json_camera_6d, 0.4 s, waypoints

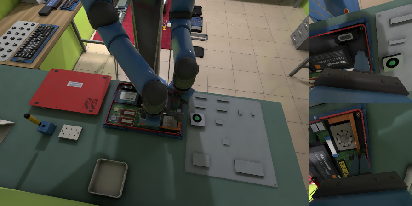R -2 89 656, -2 51 86, -15 85 -51, 7. L 97 7 712, -2 51 86, 85 46 -26, 0. Base. Camera 633, 2 -52 -86
{"right": {"position": [-0.002, 0.089, 0.656], "rotation": [0.988, 0.140, -0.066, -0.154, 0.846, -0.511], "gripper": 0.007}, "left": {"position": [0.097, 0.007, 0.712], "rotation": [0.530, -0.722, 0.445, 0.848, 0.462, -0.260], "gripper": 0.000}, "base": [0.000, 0.000, 0.000]}

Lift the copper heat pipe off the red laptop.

{"right": {"position": [-0.002, 0.083, 0.647], "rotation": [0.988, 0.140, -0.065, -0.154, 0.847, -0.509], "gripper": 0.000}, "left": {"position": [0.097, 0.010, 0.717], "rotation": [0.523, -0.725, 0.448, 0.852, 0.455, -0.259], "gripper": 0.000}, "base": [0.000, 0.000, 0.000]}
